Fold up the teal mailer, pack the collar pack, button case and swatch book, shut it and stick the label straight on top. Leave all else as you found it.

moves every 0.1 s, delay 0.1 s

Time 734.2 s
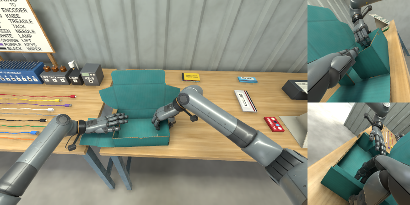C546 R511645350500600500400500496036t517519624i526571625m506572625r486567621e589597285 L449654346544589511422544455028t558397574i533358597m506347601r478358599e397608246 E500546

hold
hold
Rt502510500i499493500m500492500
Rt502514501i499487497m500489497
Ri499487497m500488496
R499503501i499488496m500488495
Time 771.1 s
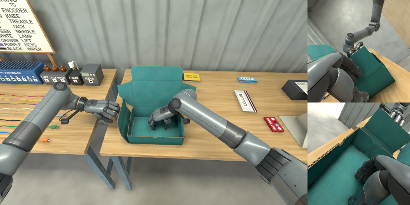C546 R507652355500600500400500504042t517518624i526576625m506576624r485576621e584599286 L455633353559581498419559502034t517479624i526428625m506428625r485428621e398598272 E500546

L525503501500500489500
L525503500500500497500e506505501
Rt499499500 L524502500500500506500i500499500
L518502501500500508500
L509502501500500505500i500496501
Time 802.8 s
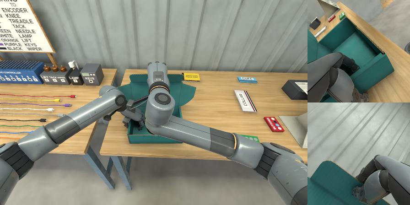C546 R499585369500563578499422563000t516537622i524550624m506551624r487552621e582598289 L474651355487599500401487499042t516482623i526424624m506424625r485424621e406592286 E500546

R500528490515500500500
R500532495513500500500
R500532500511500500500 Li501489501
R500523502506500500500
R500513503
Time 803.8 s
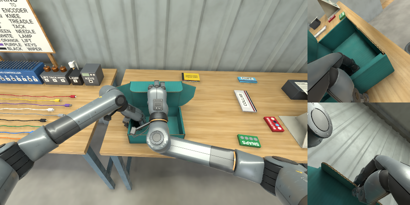C546 R499596363500535594499406535000t516536623i524550625m506551624r487550620e585602283 L474651355487599501401487499042t516482623i526424625m506424625r485424621e406592286 E500546

R500504505494500500500t501509497i500495498m500498499r500499499e501498501
R500500506491500500500t500499500i500501500m500501500r500501500e501497502
R500497507490500500500i500501500m500501500r500501500
R500495507491500501500t500499500i500502500m500502500r500502500
R500493506491500501500t500498500i500502500m500502500r500502500
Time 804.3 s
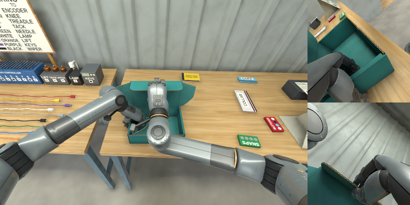C546 R499594365500545589499411545002t516534623i524553625m506553624r487552620e585602284 L474651355487599500401487499042t516482623i526424625m506424625r485424621e406592286 E500546

R500492506491500500500t500495500i501506500m500507500r499507500
R501492506492500500500t500490500i501515500m500513501r499513500
R501492505492500500500t500486500i502521498m500519500r498521500
R500492505492500500500t500487500i502518499m500515500r499515500
R500491504492500500500t500493500i501509500m500509500r499511500 L500506500
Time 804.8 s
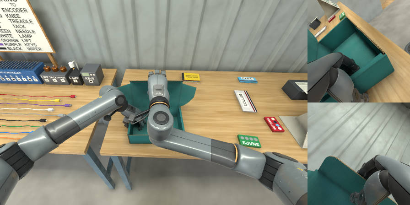C546 R499590366500557582499418557032t516522623i526571624m506570624r485570621e584601285 L474651355487599500401487499042t516482623i526424625m506424625r485424621e406592286 E500546

R500489500493500500500t500498500i500502501m500503501r500503500 L499488500500500498500
R500486495494500500500i500499501 L498465500500500494500i501489501
R500482488495500500500e497496506 L496447499500500492500i500503500e483484498
R500480483496500500500e498496505 L494446497500499492500i499509499e483483497
R500480481497500500500e496498504 L490460496500493495500i499509499
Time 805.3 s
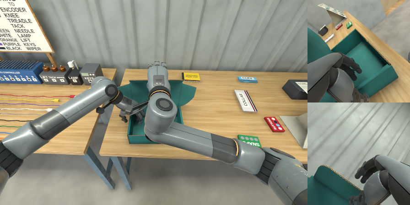C546 R499582362499567575499425567041t516518623i526576625m506575625r485575621e581600286 L473635354496600500400496499046t516482623i527417626m506424625r485424621e401588284 E500546

R501483481496500500500e495500503 L485477494500486498500i499505499
R506498476491500500500e498504496 L481488493500482499500
R511514470485501500500e503509488 L478491492500482499500i500501500
R518528474482501500500e509512481 L477492491500482500500
R523536484482500500500e515511477 L478492491500481500500
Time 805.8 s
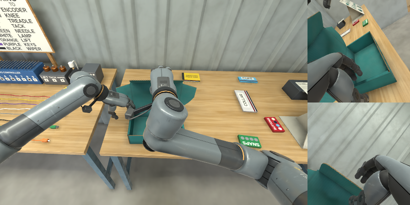C546 R503582349499579562499438579041t516518623i526575625m506575625r485575621e581601285 L464625350500600500404500471042t516482623i526424625m506424625r485424621e390584275 E500546

R527542495483500499500e520509475 L479493492499481500500
R529543502483500499500e522505475 L478494493499481500500
R533540504484500500500e524501475 L480495494500482500500
R538534502485501500500 L482496494500482500500
R545525500487501500500 L484497494500482500500
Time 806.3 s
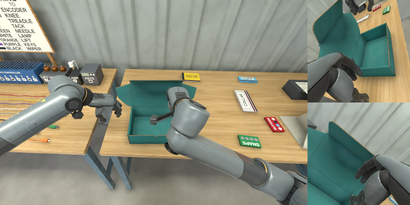C546 R519605346500594534499466594041t516518623i526575625m506575625r485575621e592605272 L452621346500600500421500439042t516482623i526424625m506424625r485424621e381580261 E500546

R550517498489500500500 L485497495500482500500
R553512497490500500500e532485469 L486498496500481500500
R553510497491500499500 L486498497500481501500
R553510497491500499500 L485498496500481501500
R553510497491500500500 L485498496500481500500
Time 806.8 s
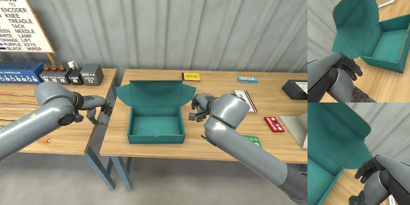C546 R546613345500599514499486599041t516518623i526575625m506575625r485575621e608599256 L444619344500600500447500415042t516482623i526424625m506424625r485424621e378578252 E500546

R552509497491501500500 L485499496500482500500
R550509497491501499500 L485498496500482500500
R533506499494500499500 L485498497500481500500
R512502500 L486499497500481500500
L485499496500481500500
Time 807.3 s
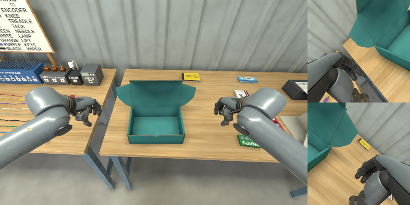C546 R569617343500600500499500600041t516518623i526575625m506575625r485575621e616591244 L435618342500600500480500402042t516482623i526424625m506424625r485424621e377579246 E500546

L485498496500482500500
L490499498500489501500
hold
hold
hold
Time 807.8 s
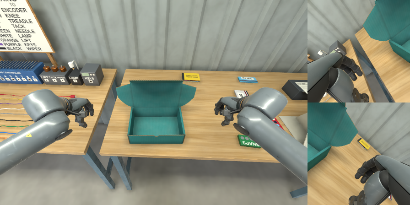C546 R569617343500600500499500600041t516518623i526575625m506575625r485575621e616591244 L430618341500600500501500400042t516482623i526424625m506424625r485424621e377581243 E500546

hold
hold
R500500499
R499500498
R499499498
hold
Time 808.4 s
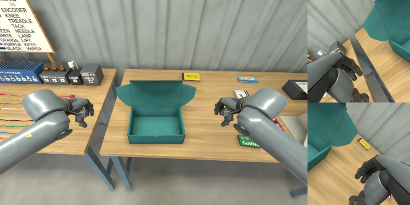C546 R569617342500600500499500600041t516518623i526575625m506575625r485575621e616591244 L430618341500600500501500400042t516482623i526424625m506424625r485424621e377581243 E500546

hold
R500497500 L500496499
R500480499504500500500 L500479499504500500500
R500460498509500500500 L501461498509500500500
R500452497511500501500 L501452497510500500500
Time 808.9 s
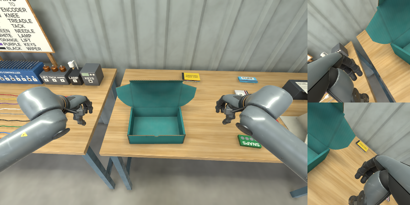C546 R569611342500600505499495600041t516518623i526575625m506575625r485575621e617591243 L430612341500600504501504400042t516482623i526424625m506424625r485424621e377580242 E500546

R500453498510500501500 L500452497510500500500
R500464500507501500500e504493503 L500463500508500500500
R501474503506501500500 L499475503506500500500e514531505
R501479504505500500500 L498479505506500500500e534565515
R500481503505500500500 L499480504505500500500e544567521
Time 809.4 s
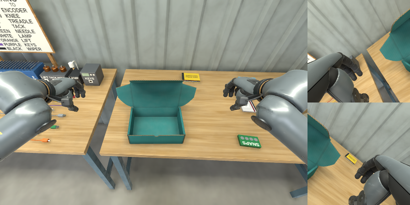C546 R569591343500598520500480598041t516518623i526575625m506575625r485575621e618588243 L430591342500598520501520402042t516482623i526424625m506424625r485424621e378582241 E500546

R501478507506500500500e498502509 L499478507505500500500e537543525
R503472518507500500500 L498472518507500500500e519514528
R504469529508500500500 L496470529508500501500e505496530
R505471537509500500500 L494472537508500500500
R504479534507500500500 L494479535507500500500
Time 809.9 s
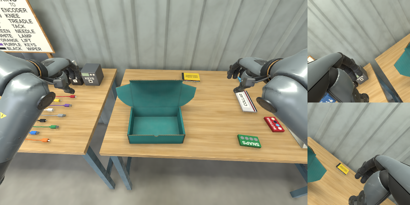C546 R570576353500595533500467595041t516518623i526575625m506575625r485575621e618586251 L429577352500595532501532405042t516482623i526424625m506424625r485424621e392600255 E500546

R503489518504500500500 L497489519
L500496504502500500500
R500499498
hold
hold
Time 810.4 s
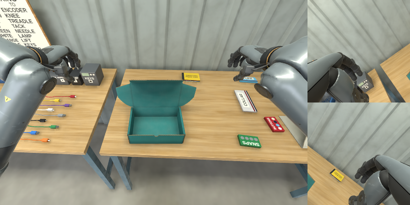C546 R571572360500593537500463593041t516518623i526575625m506575625r485575621e617584258 L428572359500593537501537407042t516482623i526424625m506424625r485424621e392597262 E500546

hold
R500501501 L500502501
hold
R500500500
hold
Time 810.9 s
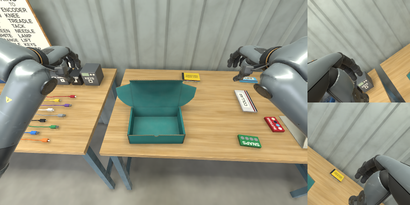C546 R571572360500593537500463593041t516518623i526575625m506575625r485575621e617584257 L428573359500593537501537407042t516482623i526424625m506424625r485424621e392597262 E500546

hold
B502500502
L500500500 B511500510
B524500523
B537501536
R498503507 L498504506 B548502547
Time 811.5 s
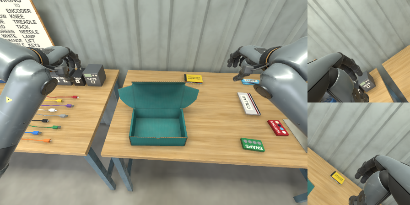C545 R571572361499592538500462592041t516518623i526575625m506575625r485575621e617585259 L428572360500593538501538407042t516482623i526424625m506424625r485424621e392598263 E500546

L497503504 B556503554
R498500502 B560503557
B560503555
B557503552
B551502547
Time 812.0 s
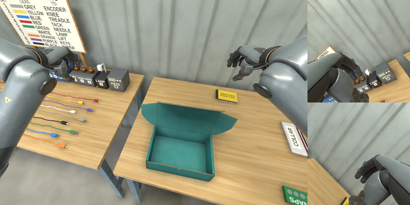C546 R571572361500593537500463593041t516518623i526575625m506575625r485575621e616584263 L427573359500593537501537407042t516482623i526424625m506424625r485424621e391597262 E500546

B542502538
B529501526
L501498496 B515501513
R502497494 L502497496
hold
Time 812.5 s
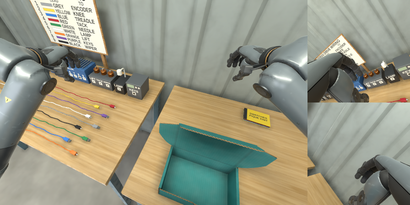C546 R571573360500593537500463593041t516518623i526575625m506575625r485575621e618584256 L428574359500593536501536407042t516482623i526424625m506424625r485424621e393597260 E500546

L502498497
hold
hold
hold
L500499499
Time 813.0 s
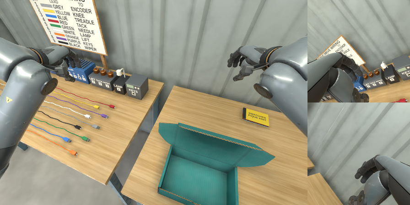C546 R571572360500593537500463593041t516518623i526575625m506575625r485575621e618584257 L428573359500593537501537407042t516482623i526424625m506424625r485424621e393597261 E500546

hold
R500500500
Rm500501500r500501500
R509504495499505501500t500494500i501506500m500506500r499506500
R524509486499512502500t500488500i501511500m500512500r499512500
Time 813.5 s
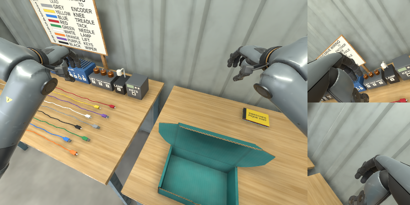C546 R571572361500593537500463593041t516518623i526575625m506575625r485575621e617584257 L428573359500593537501537407042t516482623i526424625m506424625r485424621e392597261 E500546

R534513480499517503500t501484500i501516500m500516500r499516500
R536514478498518503500t501482500i502516500m500517500r499515500
R536514479497518503500t500483500i502516500m500517500r499514500
R535514480497518503500t500485498i501511499m500515499r499512500
R535514480498519503500t500492498i501507499
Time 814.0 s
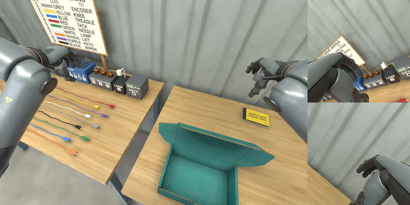C546 R588579351505594534528466590086t517495624i528598625m506598625r483596621e617589245 L428573359500593537501537407042t516482623i526424625m506424625r485424621e392597262 E500546

R536514480498519503500i500504499m500504500r500505500
R537514479497518503500m500501500r500504500
R536514480497518503500e497504482
R536515480498519503500e497503483
R536514480498519503500
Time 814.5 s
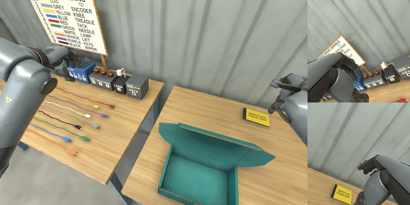C546 R607587340509596527559473576096t517487622i529606624m506607624r482607621e615594234 L428573359500593537501537407042t516482623i526424625m506424625r485424621e392597261 E500546

R536514480497518503500
R536514480497518503500
R536514480498518503500
R535514480498518502500
R535514480497518502500e498501493
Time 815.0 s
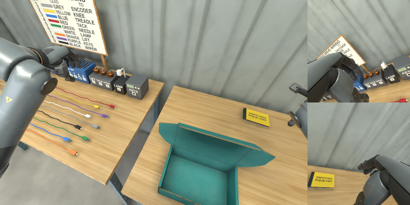C546 R627594329511597520583480552096t517487622i529606624m506607624r482607621e612597227 L428573359500593537501537407042t516482623i526424625m506424625r485424621e392597261 E500546

R536514480497518503500e499500495
R536514480498518503500e499501497
R536514480498518503500e498502498
R536514480498518503500e499501500
R536514480498518503500
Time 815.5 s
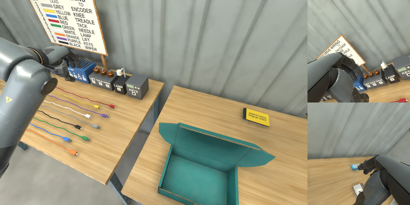C546 R647602317511599512597487522096t517487622i529606624m506607624r482607621e611598225 L428573359500593537501537407042t516482623i526424625m506424625r485424621e392597261 E500546

R536514479497518503500
R535513480497518503500
R535513481498518502500
R536514480498518502500e504496506
R536514480498518503500e505495508
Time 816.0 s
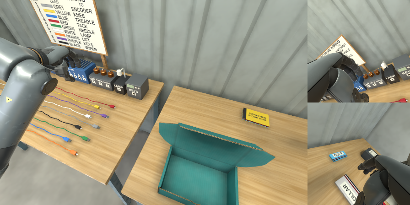C546 R669611305507600504599494485096t517487622i529606624m506607624r482607621e612598228 L428573359500593537501537407042t516482623i526424625m506424625r485424621e392597261 E500546

R534514481498518503500e505495511
R530519483498516502500
R526524486498513502500
R518535490499508501500
R509545495500503500500
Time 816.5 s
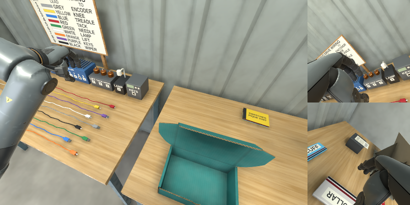C546 R684620296502600499591498459096t517487622i529606624m506607624r482607621e613596233 L428573359500593537501537407042t516482623i526424625m506424625r485424621e392597261 E500546

R502538498
R499517500
R500503500500500499500
hold
hold
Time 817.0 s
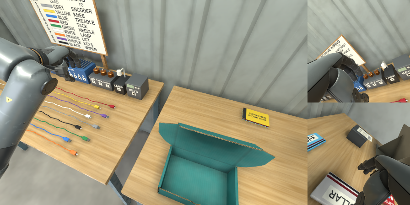C546 R687634295502600499590498456096t517487622i529606624m506607624r482607621e610600233 L428573359500593537501537407042t516482623i526424625m506424625r485424621e392597261 E500546

hold
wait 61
R499502499
R499515497500499500500e498502494
R498530495e495505492
R498534495500499500500
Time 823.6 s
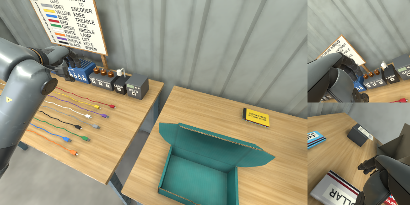C546 R686638294502600499590497457096t517487622i529606624m506607624r482607621e610600232 L428573359500593537501537407042t516482623i526424625m506424625r485424621e393597261 E500546

R499530497
R500524499
R500517500
R500508500
hold
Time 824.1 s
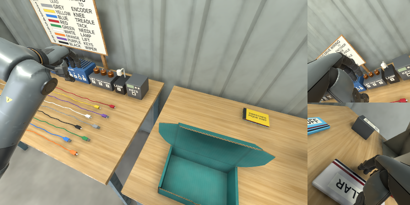C546 R686652293502600499590497457096t517487622i529606624m506607624r482607621e607603231 L428573359500593537501537407042t516482623i526424625m506424625r485424621e392597261 E500546

R500500500
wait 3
R500499499
R500498499
hold
hold
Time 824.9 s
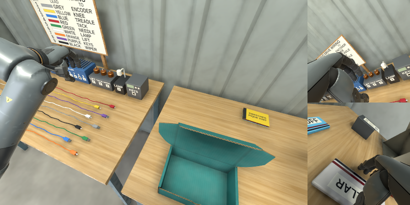C546 R686652293502600499590497457096t517487622i529606624m506607624r482607621e607603231 L428573359500593537501537407042t516482623i526424625m506424625r485424621e392597262 E500546

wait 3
Rt500503501i500497501m500496500r500497500
R500499500t500502501i500499501m500498500r500498500
R500498500
R500498500
hold
hold
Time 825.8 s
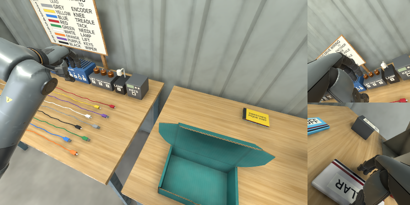C546 R686651293502600499590497457096t517489623i529603625m506605624r482605621e607603231 L428573359500593537501537407042t516482623i526424625m506424625r485424621e392597261 E500546

hold
Rt500505501i500496500m500495500r500495500
Ri500496500
Rt500505501i500497500m500495500r500495500
Rt500505500i500501499m500495500r500495500
Rt500505500i500502498m500495500r500495500
Rm500495500r500495500
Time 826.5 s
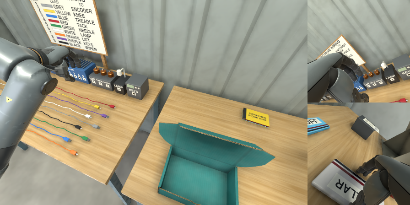C546 R686651293502600499590497457084t517496624i528595627m506599624r483599621e607603231 L428573359500593537501537407042t516482623i526424625m506424625r485424621e392597261 E500546

Rt500504500m500495500r500495500
Rt500504500i500498499m500495500r500495500
Rt499500500i500496500m500499500r500495500
Rt500499500i500495500r500495500
Ri500495500r500495500
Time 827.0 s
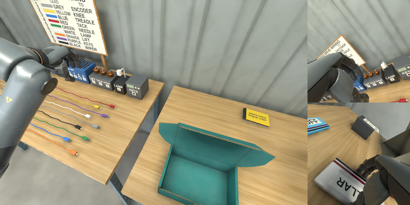C546 R686651293502600499590497457078t517500624i528594625m506593624r483591621e607603231 L428573359500593537501537407042t516482623i526424625m506424625r485424621e392597261 E500546

Rt500501500i500499500r500499500
Rt500510501i500497501m500497500r500499500
Rt500519501i500493501m500495500r500498500
Rt501524500i499488501m500494500r500497500
Rt501522500m500493500r500496500
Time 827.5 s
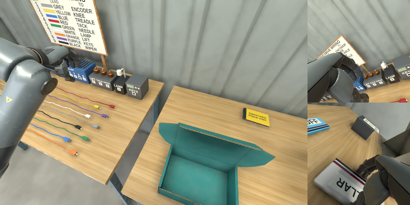C546 R686651293502600499590497457075t517501624i528592625m506592624r484588621e607603231 L428573359500593537501537407042t516482623i526424625m506424625r485424621e392597261 E500546

Ri499487500m500492500
Ri499487500
Rt501519499i499490500m500492500r500497500
Ri499489500
Rr500499500
R500496499r500501500
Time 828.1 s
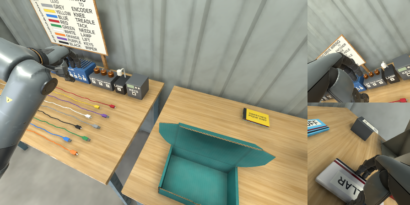C546 R686650293503600499590496457067t516506624i527589625m506591625r484583621e608603231 L428573359500593537501537407042t516482623i526424625m506424625r485424621e393597261 E500546

R500482499
R501466500
R500456499e509489497
R496451501e510488498
R492450505500499500500e509490502
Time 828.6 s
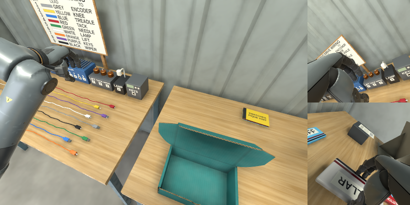C546 R686638293503600499590497457067t516507624i527589625m506592625r484584621e609601230 L428573359500593537501537407042t516482623i526424625m506424625r485424621e392597261 E500546

R485456509500495499500e506494499
R478467513501488498500e501498492
R471477516502483498500e497501488
R466482519502481497500e496502488
R463483521502481497500e496502489
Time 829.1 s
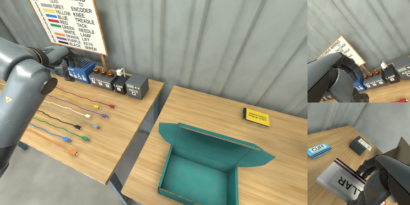C546 R676617298505600501596495472067t516507624i527589625m506592625r484584621e611598227 L428573359500593537501537407042t516482623i526424625m506424625r485424621e392597261 E500546

R462484522502482497500t503519499m500491499r500499500
R462485522502482497500
R462484522502481497500
R462484521502481497500
R463484521502481497500r500501500e502497497
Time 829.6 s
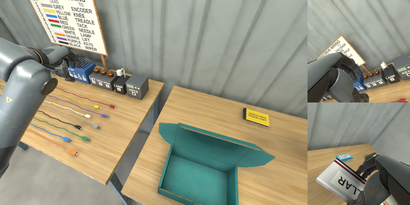C546 R656608310511599508599489507067t516507624i527589625m506592625r484583621e610599223 L428573359500593537501537407042t516482623i526424625m506424625r485424621e392597261 E500546

R463484522502481497500e504496499
R462484522502482497500e504497502
R462484522503482497500e503497505
R463484521503481497500e503497505
R463484521502481498500e504497509
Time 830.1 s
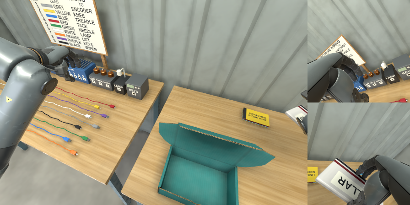C546 R635599322513598516590482540067t516507624i527589625m506592625r484584621e611597223 L428573359500593537501537407042t516482623i526424625m506424625r485424621e392597261 E500546

R462484521502481498500e506495511
R462484522502481497500
R463484522502481497500
R463483522503482497500
R463484521503482497500
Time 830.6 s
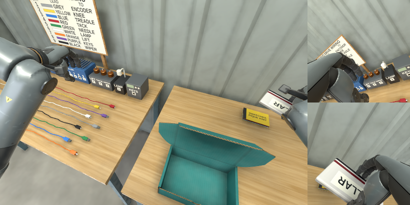C546 R612590335511596525566474570067t516507624i527589625m506592625r484584621e615594231 L428573359500593537501537407042t516482623i526424625m506424625r485424621e392597262 E500546

R463484521502481497500
R463484522502481497500
R463484522503481497500e505489521
R463484522503481497500e505488521
R463484521502481498500
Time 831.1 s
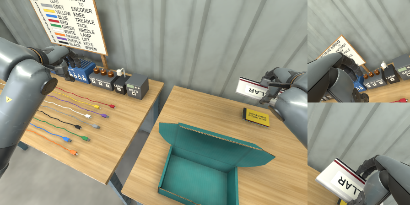C546 R594582346508595531539468586067t516507624i527589625m506592625r484584621e617590240 L428573359500593537501537407042t516482623i526424625m506424625r485424621e392597261 E500546

R463483521502481498500
R463483522503481497500
R463484522503482497500
R472488517502486498500
R487494508
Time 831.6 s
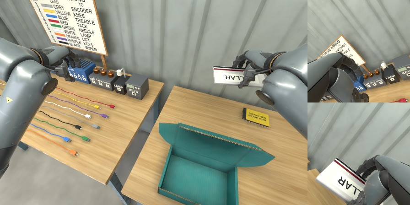C546 R573573358502593537505463593067t516507624i527589625m506592625r484584621e618584255 L428573359500593537501537407042t516482623i526424625m506424625r485424621e392598261 E500546

R498498502501498501500
Rt504519499r500499500
hold
R500500500 B497500496
B487500487
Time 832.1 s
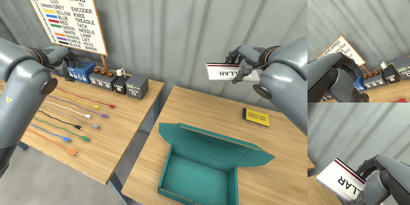C546 R570572360499593538499462593067t518507624i527589625m506592625r484583621e618583257 L428573359500593537501537407042t516482623i526424625m506424625r485424621e393597261 E500546

B473501475
Rt501519499r500501500 L503497495 B460501468
R503496492 B450501463
B443501456
B440502450
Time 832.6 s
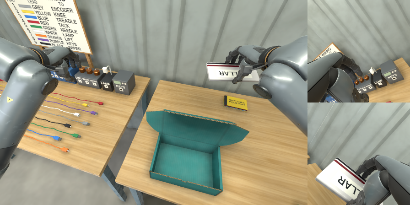C546 R570572360499593538499462593067t517507624i527589625m506592625r484584621e617583257 L428573359500593537501537407042t516482623i526424625m506424625r485424621e392597261 E500546

L499500501 B441501449
B446501452
B454501458
L499501501 B465500467
B478499481
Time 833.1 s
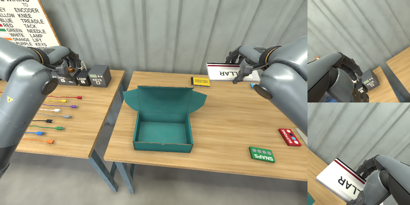C546 R570571360499592538499462592067t517507624i527589625m506592625r484584621e617584258 L428572360500593537501537407042t516482623i526424625m506424625r485424621e392598263 E500546

hold
R497502506 L497503504
R498502505
hold
hold
